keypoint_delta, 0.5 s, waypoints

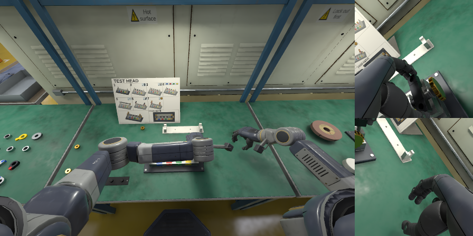R 321 598 342, 0 100 0, -52 0 85, 40, tips 15 20 124, 24 74 125, 7 74 125, -10 40 66, -21 39 60. L 94 587 312, 0 100 0, 1 0 -100, 71, tips 15 -4 125, 24 -91 126, 6 -91 125, -10 -43 56, -22 -41 51. Base. Camera 710, 0 75 66, 100 0 0

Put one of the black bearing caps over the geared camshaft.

R500500500502500496498500504t500500500i500500500m500500500r500500500l500500500 L500512500500501515500501485t500487500i499507500m500508499r500500500l501501501 B500500500
